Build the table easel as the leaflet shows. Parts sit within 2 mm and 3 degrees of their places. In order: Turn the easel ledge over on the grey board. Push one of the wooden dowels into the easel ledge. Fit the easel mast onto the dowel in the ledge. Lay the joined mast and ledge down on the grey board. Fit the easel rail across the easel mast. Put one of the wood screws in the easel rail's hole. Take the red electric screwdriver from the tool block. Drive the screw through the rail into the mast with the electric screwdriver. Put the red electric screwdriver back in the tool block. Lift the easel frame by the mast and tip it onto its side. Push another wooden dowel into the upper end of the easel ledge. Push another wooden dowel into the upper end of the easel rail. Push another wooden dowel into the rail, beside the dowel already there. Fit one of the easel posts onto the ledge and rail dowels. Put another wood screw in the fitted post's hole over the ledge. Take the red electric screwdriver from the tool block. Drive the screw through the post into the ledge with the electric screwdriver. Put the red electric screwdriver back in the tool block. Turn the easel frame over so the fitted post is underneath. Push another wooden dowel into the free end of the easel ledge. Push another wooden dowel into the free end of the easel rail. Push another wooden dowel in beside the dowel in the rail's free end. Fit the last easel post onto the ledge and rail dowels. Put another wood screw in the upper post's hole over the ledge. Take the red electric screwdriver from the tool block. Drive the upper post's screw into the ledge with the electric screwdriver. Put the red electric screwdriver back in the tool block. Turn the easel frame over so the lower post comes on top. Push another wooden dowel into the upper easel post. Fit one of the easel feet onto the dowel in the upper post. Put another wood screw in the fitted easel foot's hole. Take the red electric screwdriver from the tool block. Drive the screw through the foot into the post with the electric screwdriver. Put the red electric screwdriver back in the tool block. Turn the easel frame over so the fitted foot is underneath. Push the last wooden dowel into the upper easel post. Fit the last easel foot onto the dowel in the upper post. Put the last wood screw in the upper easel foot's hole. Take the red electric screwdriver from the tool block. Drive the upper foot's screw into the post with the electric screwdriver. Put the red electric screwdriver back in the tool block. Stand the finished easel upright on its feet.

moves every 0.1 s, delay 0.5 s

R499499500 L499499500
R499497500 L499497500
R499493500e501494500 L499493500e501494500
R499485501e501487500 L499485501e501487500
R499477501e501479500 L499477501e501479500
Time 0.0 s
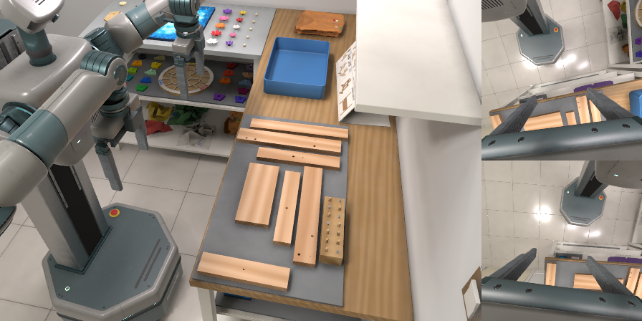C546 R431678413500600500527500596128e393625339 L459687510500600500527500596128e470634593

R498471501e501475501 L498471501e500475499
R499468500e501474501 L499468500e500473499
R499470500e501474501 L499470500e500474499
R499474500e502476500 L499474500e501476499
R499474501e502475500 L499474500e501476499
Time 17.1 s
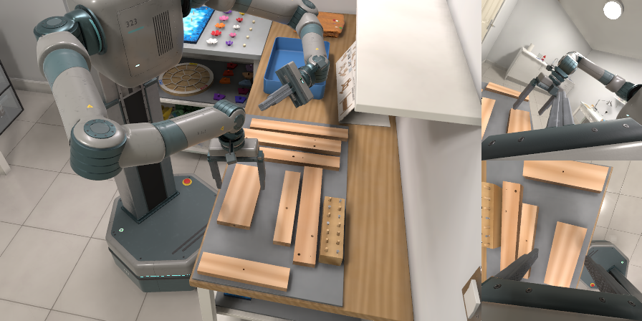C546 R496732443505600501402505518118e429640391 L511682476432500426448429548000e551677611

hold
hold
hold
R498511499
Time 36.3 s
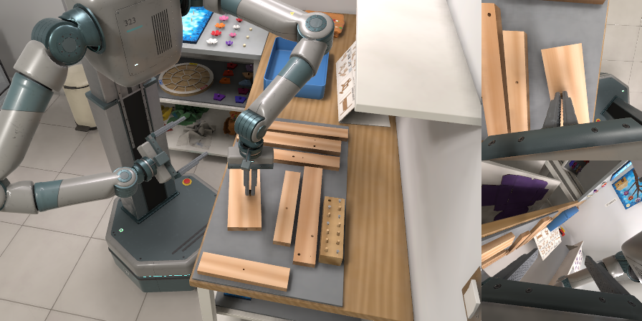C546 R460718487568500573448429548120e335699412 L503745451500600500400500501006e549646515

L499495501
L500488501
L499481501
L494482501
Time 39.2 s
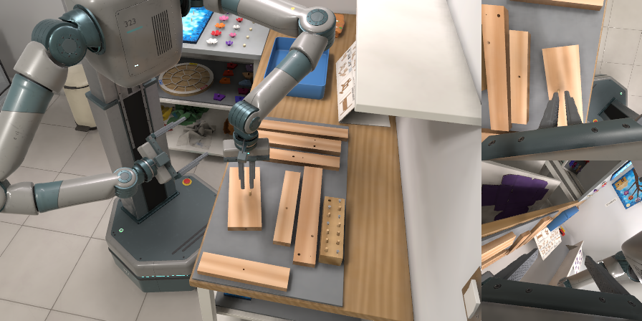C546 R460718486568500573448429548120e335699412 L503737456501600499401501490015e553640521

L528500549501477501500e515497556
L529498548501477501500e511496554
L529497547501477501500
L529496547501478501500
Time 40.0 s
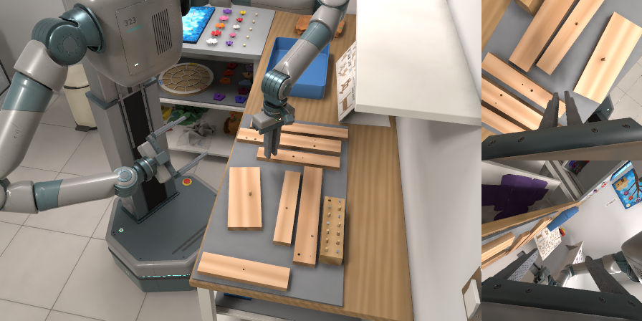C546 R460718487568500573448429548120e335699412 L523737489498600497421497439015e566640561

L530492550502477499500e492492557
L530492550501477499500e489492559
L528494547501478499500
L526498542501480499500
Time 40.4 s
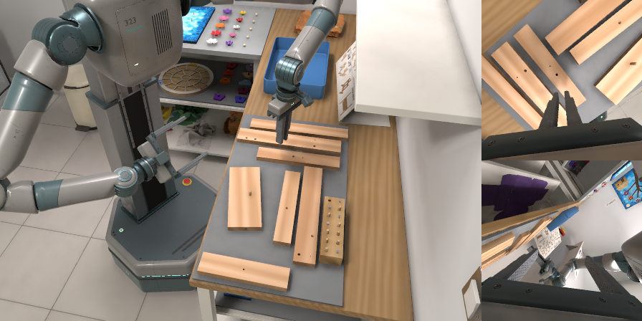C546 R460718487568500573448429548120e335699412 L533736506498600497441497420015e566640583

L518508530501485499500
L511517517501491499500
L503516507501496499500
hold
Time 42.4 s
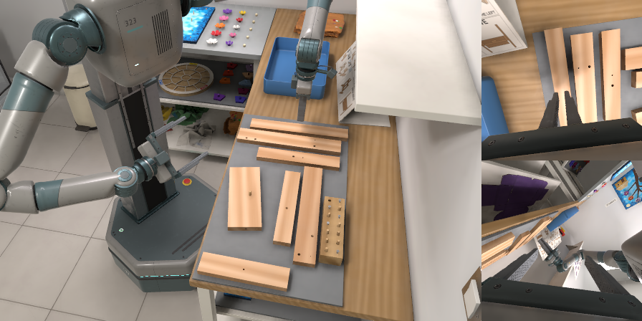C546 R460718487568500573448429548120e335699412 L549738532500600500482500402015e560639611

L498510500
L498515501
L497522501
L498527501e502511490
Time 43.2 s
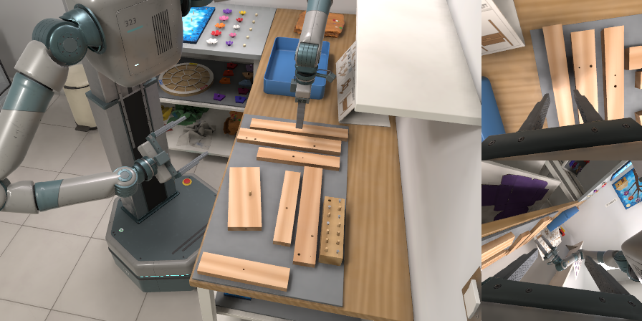C546 R460718487568500573448429548120e335699412 L549743532500600500482500402061e561642609

hold
hold
R499499500501500500460 L500499500500500500460
R499499500501500500460 L500499500500500500460
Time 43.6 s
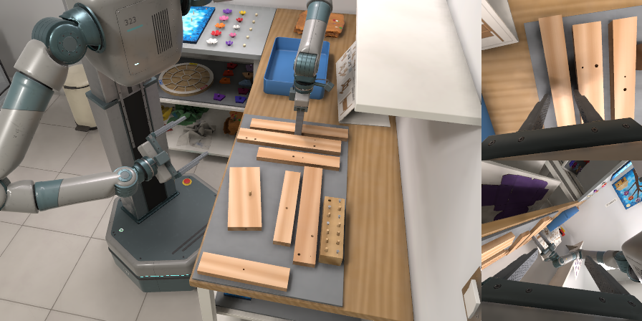C546 R460718487568500573448429548120e335699412 L548752533500600500482500402061e561645606

R499500501500500500469 L500499500500500500460
R499500501 L499499500500500500490
R501499500501500501500 L499497500500500500490
R509495493508501506500 L498487501500500500490
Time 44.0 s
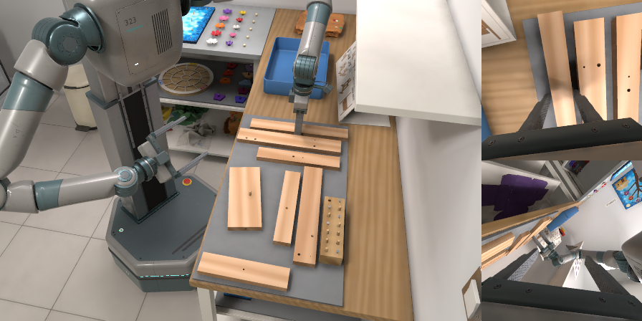C546 R460718487568500573448429548114e335699412 L548752533500600500482500402061e561645607

R518491486516502513500e512506498 L497475499500499501500
R522489482524503519500e512510502 L489462492498496508500
R521490483528503523500e509512506 L479455483497492516500
R517492485530504524500e504514511 L468452472496490522500
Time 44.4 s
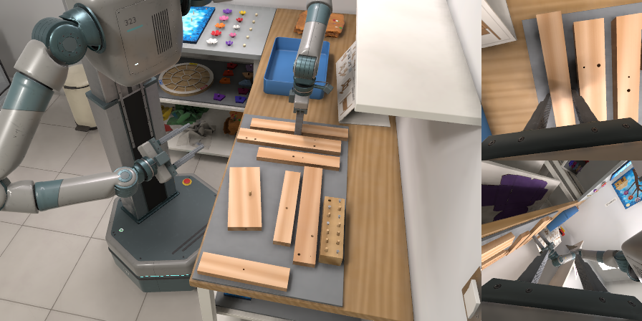C546 R460718487568500573448429548068e335699412 L548752533500600500482500402049e561645606

R515493488531505524500e500514514 L462453464496489525500
R513494489531506524500e498513515 L458456458495490527500
R512494489532506523500e497512514 L457458455495490528500
R510494489532506523500e496511514 L456459454494491529500
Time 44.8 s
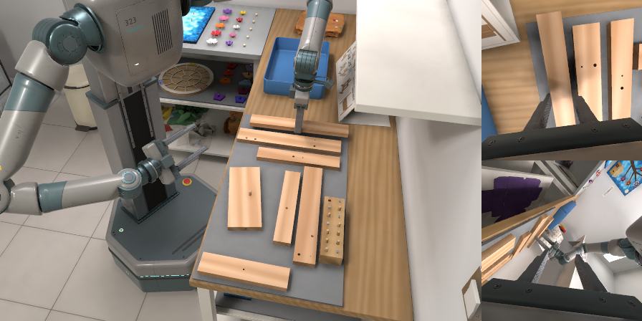C546 R466715482570497572462414533068e339702412 L547744531495600499485498401049e561641609

R509495490532506522500e496510512 L455460453494491530500
R508495489532506522500e496506509 L455460452494491531500
R508495489532507522500e496504507 L455461452494491533500
R507495489533507522500e496502505 L456461452495492535500
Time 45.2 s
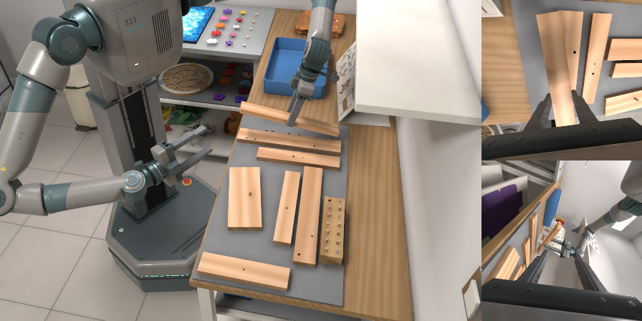C546 R471713478575494566491400500068e338706417 L534729519467594491499490400049e562638604

R506496488533507521500e496501504 L457462452495492536500
R506496488533506520500e497499501 L459464453495493537500
R506496487534506520500e499497497 L461465454496493536500
R506496488534506520500e502494493 L463467456496494536500
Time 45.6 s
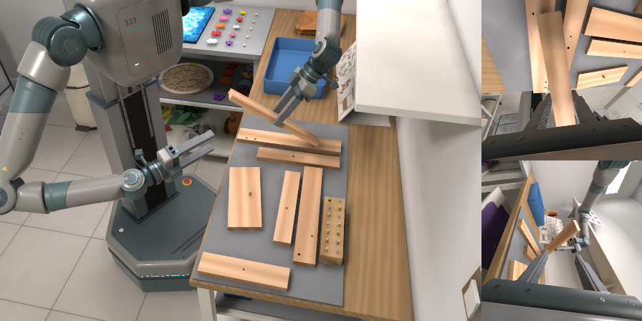C546 R475712474582492557517409463068e337708420 L519715503438576480514486402049e564642597

R507497489534506519500 L466468459497495533500
R509497491533505518500 L471472465498496527500
R512498494531504517500 L477477473499497520500
R517498500524503513500 L485485484499498512500
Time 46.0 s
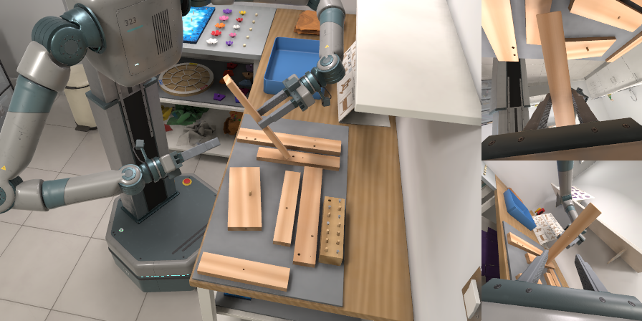C546 R478710470588493548533437430068e335708420 L505702486414542470528489405049e564653587

R520498505516502509500
R516499506508501505500
hold
L499499501
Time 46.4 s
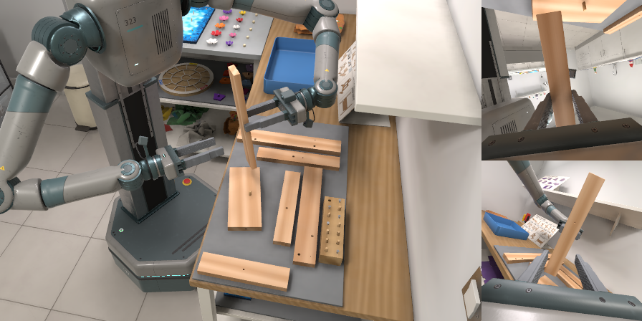C546 R481710466592497540538478410068e338705416 L494692472407507464536498407049e562666577

R499499501
hold
hold
hold
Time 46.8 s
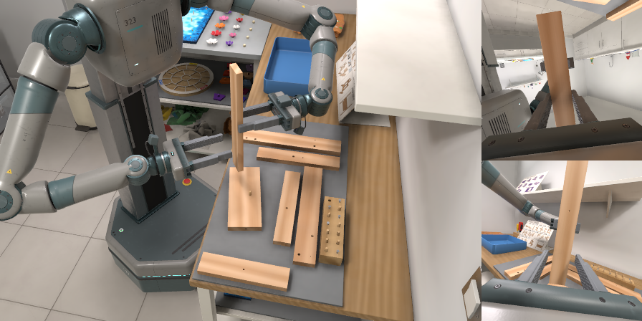C546 R487709467593500537537500407068e345704411 L492690469407500463537500407049e561669576

hold
hold
R498499500
hold
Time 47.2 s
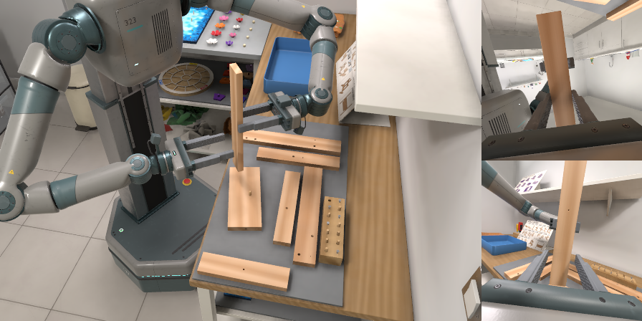C546 R487709467593500537537500407068e345704411 L492690469407500463537500407049e561668576

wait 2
R508499504
R517499507500501500500
R524499509e533505492
R525499510e534503490
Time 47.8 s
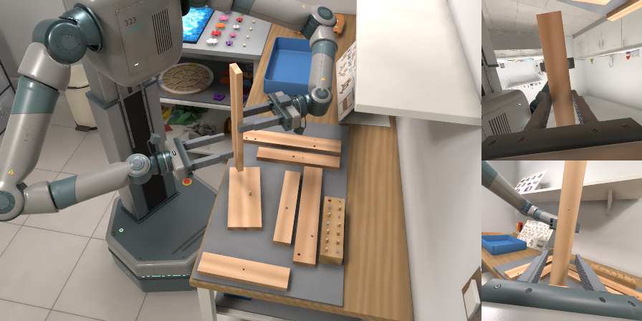C546 R487709467593500537537500407068e345704411 L492690469407500463537500407049e561668576

R521499509499500500500e530501491
R516499507e524501494 L499498502
R509499505e515500496
Re508500498
hold
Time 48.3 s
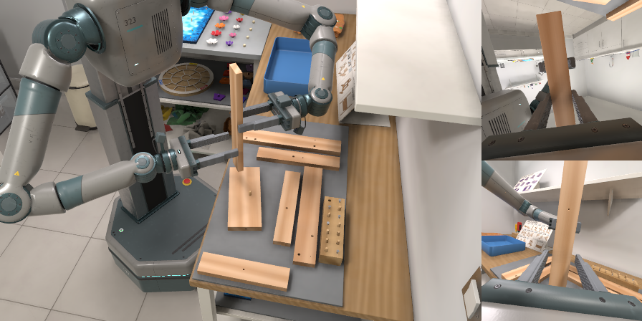C546 R493709469593500537537500407068e354706409 L492690469407500463537500407049e561669576

hold
R499499500 L499499500
hold
hold
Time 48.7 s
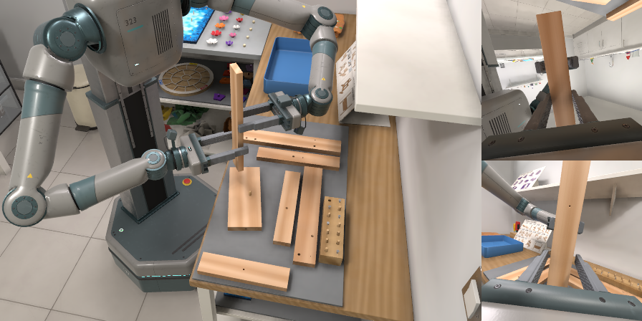C546 R498709471593500537537500407068e360706408 L492690469407500463537500407049e561668576

R499499500500500500460
R499499501500500500460
R499499501500500500460
R499499500500500500490
R499499500500500500490
R499499500500500500490
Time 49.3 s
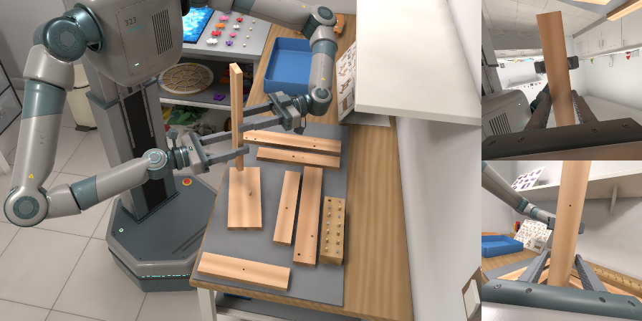C546 R498709471593500537537500407068e360706408 L492690469407500463537500407049e561668576

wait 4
L499499501501500500520
L500499502
hold
L503500503
R494498499 L515499507
R488498497500501499500 L529499512
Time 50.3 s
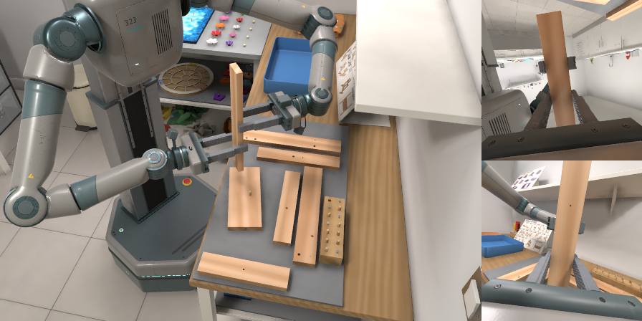C546 R498709471593500537537499407050e360706408 L492690469407500463537499407049e561669576

R483500494500506499500 L540501517
R482504493499513499500 L542504520499500500500
R483507492499518499500e474521532 L539505520
R484509493499519499500e476525538 L535506519
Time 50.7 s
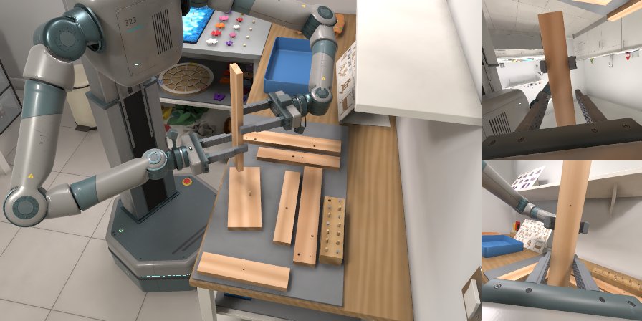C546 R498709471593501537537500407050e359706408 L493690469407500463537500407069e561668577

R485509494500519499500e478525541 L528505515
R486509494501517499500e480524542 L522505512
R487509495502514500500e482519538 L513502507
R488508496502511500500e485514531
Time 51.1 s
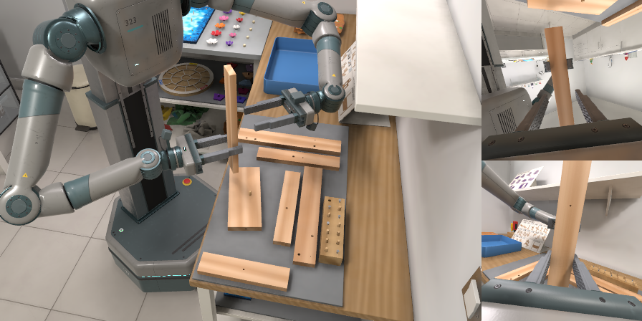C546 R493710469596500528528499404050e351709414 L506690475407500463537500407069e562666582

R491504497501507500500e491508519
Re496504509
hold
hold
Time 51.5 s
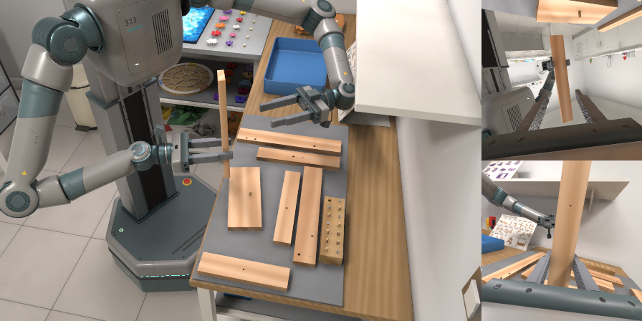C546 R488714466600499507507499400050e343717428 L516692480407500463537500407069e561666585

R499499501
hold
hold
R510499493
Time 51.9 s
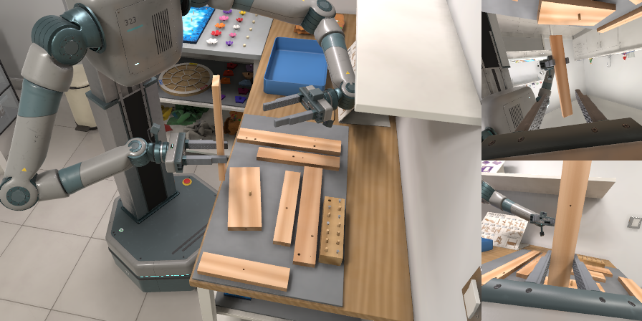C546 R486715465600500499499500400050e340719433 L517693481407500463537499407069e561666585

R523500485
R535500477
R540500473
R538500475
R533499478
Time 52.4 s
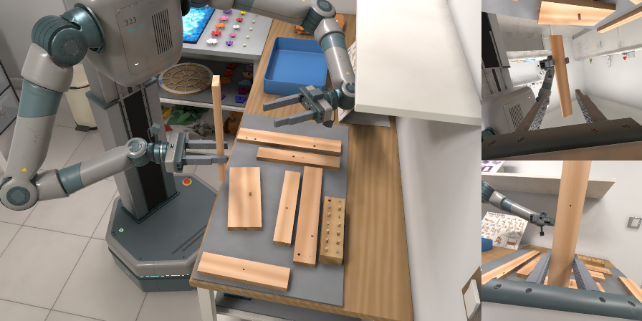C546 R486715465600500499499500400050e341720433 L517693481407500463537499407069e561666584

R525499483 L498499501
R518499488
R510502493
R503505497
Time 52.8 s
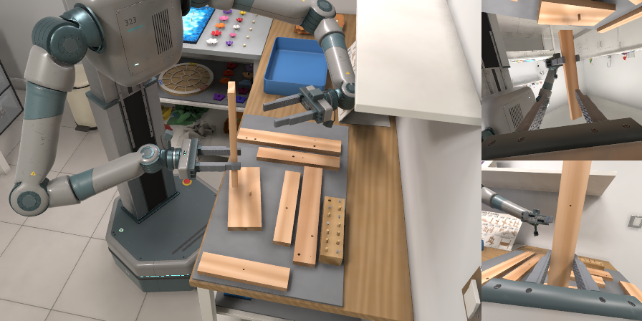C546 R500716457600500499499500400050e353720427 L517693481407500463537500407069e561666584

R500507499
R499507501
R499507501
R499507500
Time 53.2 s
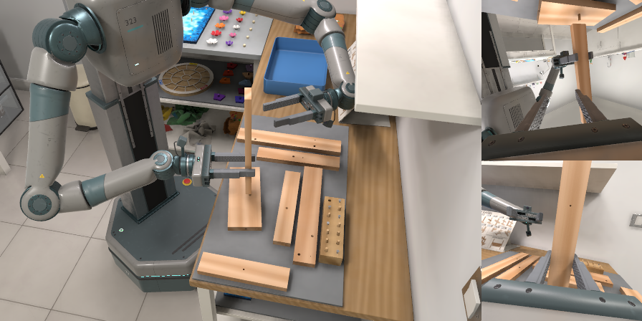C546 R507716452600500499499500400050e360720424 L517693481407500463537499407069e561666585

R499505500
hold
hold
hold
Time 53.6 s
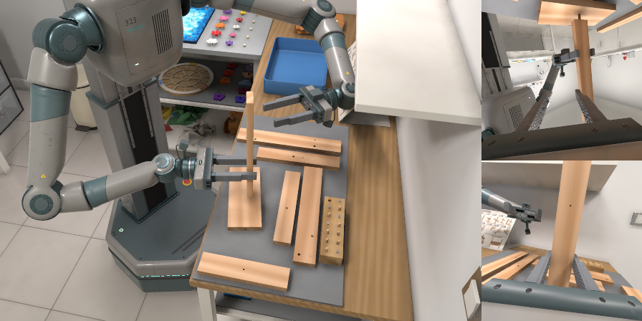C546 R508719451600500499499500400050e359721426 L517693481407500463537499407069e561666585

R498506501
R498510501
R498514501
R499516501
R498518501
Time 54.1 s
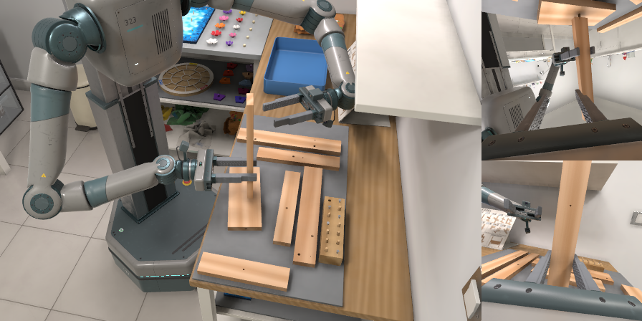C546 R508720451600500499499500400050e359722427 L517693481407500463537499407069e561666585

R498520501
R498519501
R498516501
R498508501
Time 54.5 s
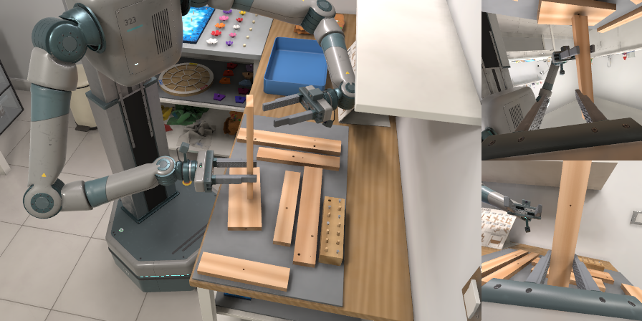C546 R508722451600499499499500400050e359723429 L516693481407500463537499407069e561666584

R498502501
R498501501
R497500501
R497500501
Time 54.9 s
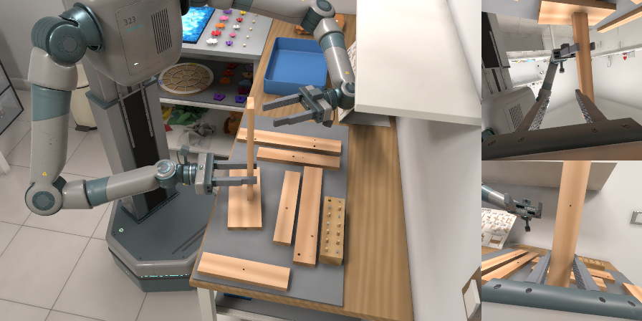C546 R508723451600497499499500400050e358725433 L516693481407500463537499407069e561666584

hold
hold
hold
hold
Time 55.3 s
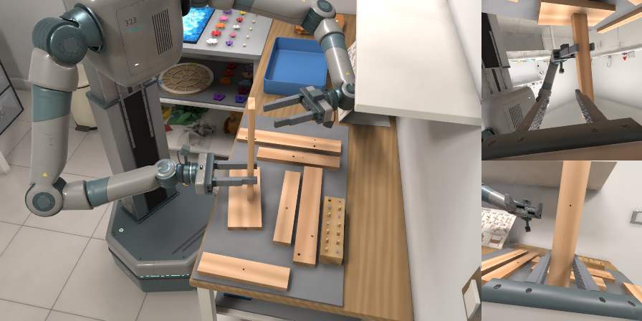C546 R508723451600498499499500400050e358725431 L517693481407499463537500407069e561666584

hold
hold
R498500500
hold
